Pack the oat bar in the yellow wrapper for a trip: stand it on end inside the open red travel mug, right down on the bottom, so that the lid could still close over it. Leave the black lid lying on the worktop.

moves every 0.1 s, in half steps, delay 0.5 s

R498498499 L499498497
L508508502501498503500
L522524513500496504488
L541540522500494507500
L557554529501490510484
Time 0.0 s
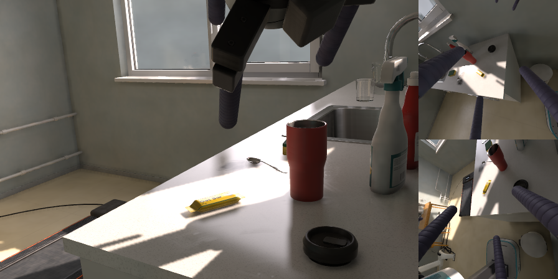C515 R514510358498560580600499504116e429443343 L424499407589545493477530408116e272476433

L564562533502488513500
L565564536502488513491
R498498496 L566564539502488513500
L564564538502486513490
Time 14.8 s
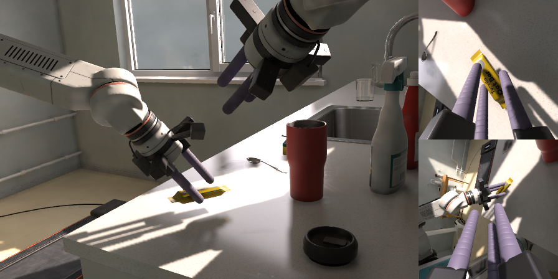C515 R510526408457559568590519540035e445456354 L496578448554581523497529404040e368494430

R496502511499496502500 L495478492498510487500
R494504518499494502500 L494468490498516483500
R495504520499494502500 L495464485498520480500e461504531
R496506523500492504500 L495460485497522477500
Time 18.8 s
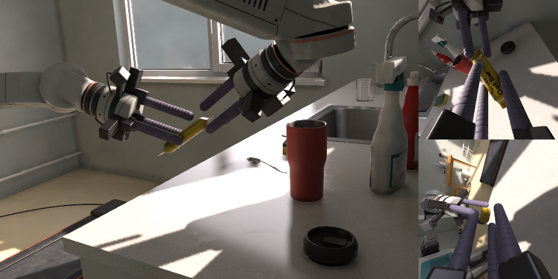C515 R502540436438557554576528558035e455472363 L492545436591533475464536414040e336523452

hold
hold
hold
hold
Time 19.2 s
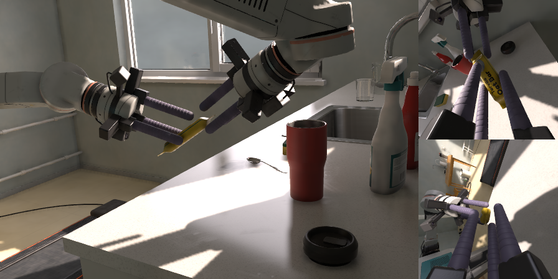C515 R502540436438557553576528558035e456472363 L492545436591533475464536414040e336523452

R498498499501500498497 L497498498501500498514
R498498499501500498506
R496498500500500500500
hold
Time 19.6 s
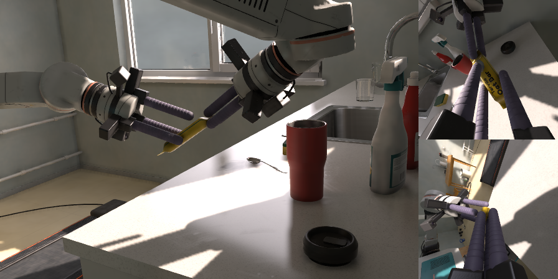C515 R502540436438557553576529558009e456472363 L492545436591533475464536414040e335523452

R506490497 L490494501500500500508
R524476498499502497500 L475490504
R537464503499504490500 L458482508500500500517
R542454511496510479500 L443476515
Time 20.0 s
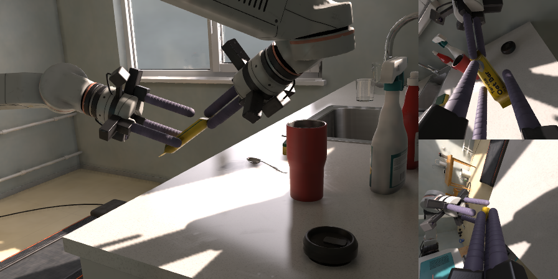C515 R502540436438557554576528558009e455472363 L492545436591533476464536414054e335523452

R543448518496514472500e482502515 L434474517500502500516
R540446523495514469500 L433476516
R541452524495514469500 L445480511500500500507
R545456522495514469500 L463484508
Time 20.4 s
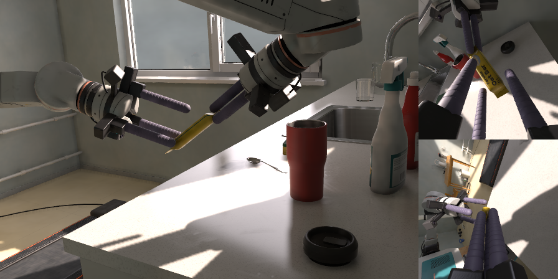C515 R506537436439559554577527558009e457472362 L489544437591533476464536414067e333523452

R546462520493514468500 L480492502
R546468520493516468500 L491496499
R543474521495516469500e485520526
R543480521495514469500e488526525
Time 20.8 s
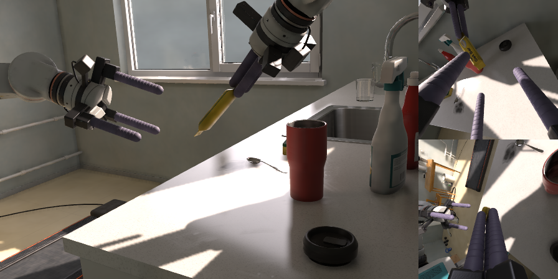C515 R516527441458571556586513549009e454471363 L475539441591533475464536414098e320522455

R543484521495514469500e491528523 L499498497
R544486519495514469500
R543490518493514468500
R544494516493516468500
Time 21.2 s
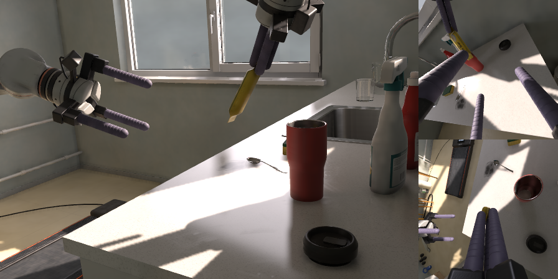C515 R527519446482581555592494539009e450472366 L472537442591533476464536414100e315521455

R543494518495514469500
R541498517494514471500
R532498512495512476500
R524498507497508482500
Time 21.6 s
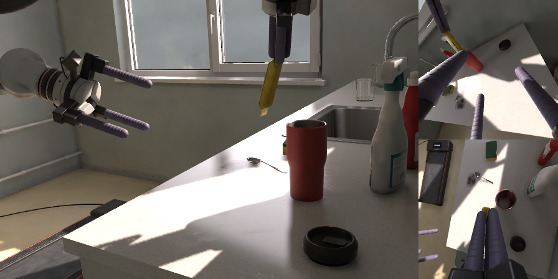C515 R537516451506585552592474531009e447476370 L472537442591533475464536414100e315521455

R512498503498504487500
R503498499
hold
hold
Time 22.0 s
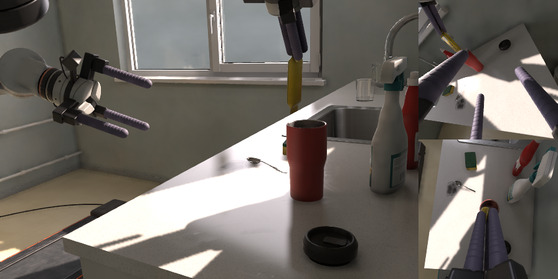C515 R546515455530584546587456523009e444482375 L472537442591533475464536414100e315521455

hold
hold
hold
R500500496 L499500497
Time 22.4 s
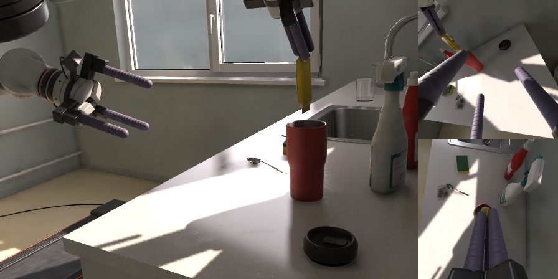C515 R549515456537582544584450521009e443484376 L472537442591533475464536414100e315521455

L500500496
R499498495
hold
hold
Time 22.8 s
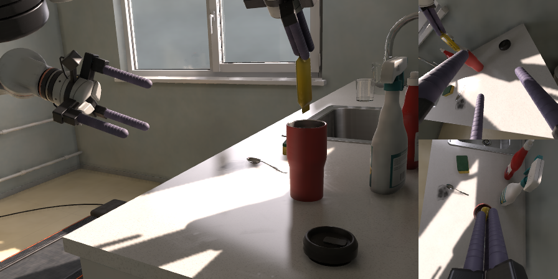C515 R549515456537582544584450522009e443484376 L472537442591533475464536414100e315521455

R500518500499502502500e516522505
R502540501498504503500e520532509
R505558503497504505500
R505564503496504507500
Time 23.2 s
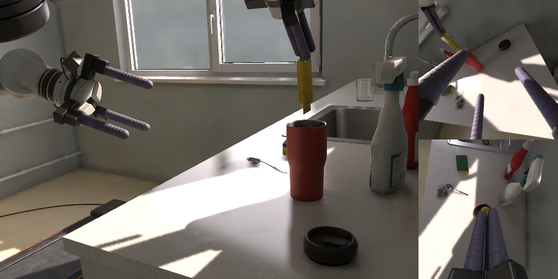C515 R549515456537582544584450521009e443484376 L472537442591533475464536414100e315521455

R505570503494502506500 L499496497
R503570502494500506500
R503570502494500506500
R502570504494500506500
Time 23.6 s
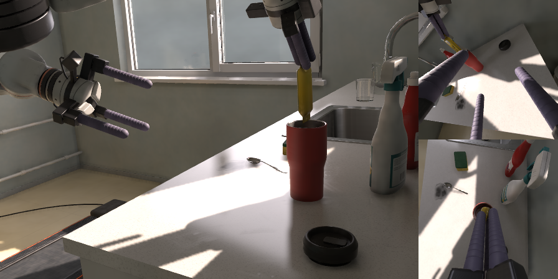C515 R550521456537583542585452521009e444487378 L472537442591533475464536414100e315521455

R503568502494500506500e541552494
R502560501495500504500
R500550500
R497536498499500502500
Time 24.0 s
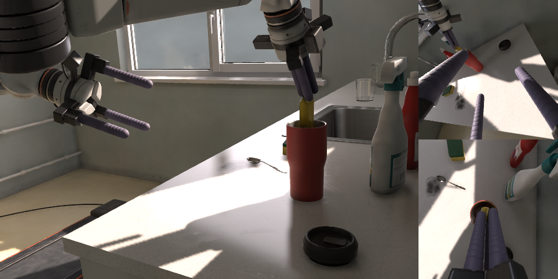C515 R551537458533587538588457522009e448493378 L472537442591533475464536414100e315521455

R495524497
R498516496
R498508496
hold
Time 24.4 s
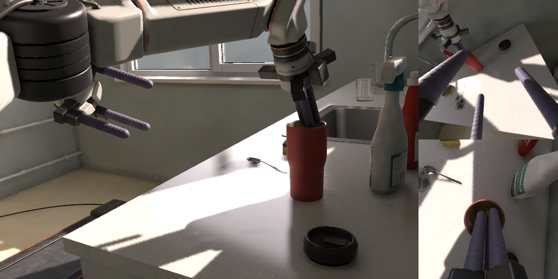C515 R553552459529589534589462523009e454502378 L472537442591533475464536414100e315521455

hold
hold
R498500496500500500510
R498500496500500500507
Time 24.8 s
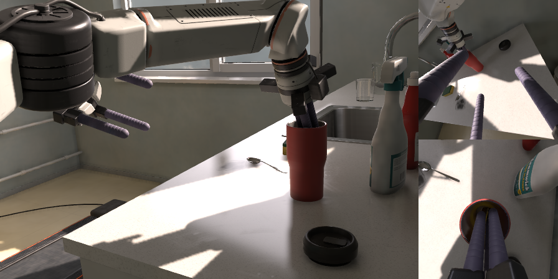C515 R553557459529590534590462523010e455505378 L472537442591533475464536414100e315521455

hold
hold
hold
hold
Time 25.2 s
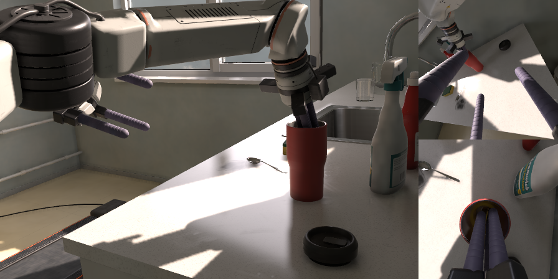C515 R553558459529590533590462523010e455505378 L472537442591533475464536414100e315521455

R496486495
R494466494
R492448493500500500503
R493438491500500500503
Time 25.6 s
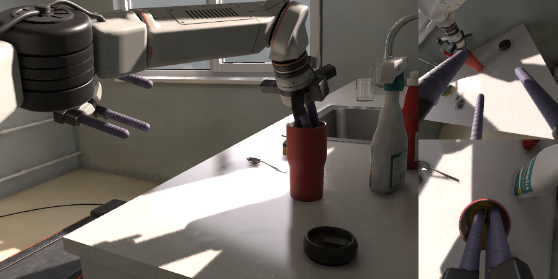C515 R553558459529590533590462523017e455505378 L472537442591533475464536414100e315521455

R489442487501500498535
R483460478504500498500e462480513
R476472474505500496500e446484521
R474474473505500496500e448484518
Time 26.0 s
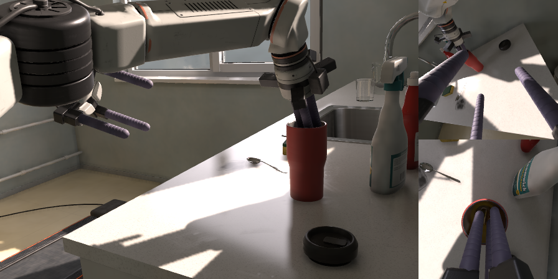C515 R552553459529590533590462523017e455503378 L472537442591533475464536414100e315521455

R476476474505500496500e453484512
R486484480e480482502
Re505482491
Re517480487
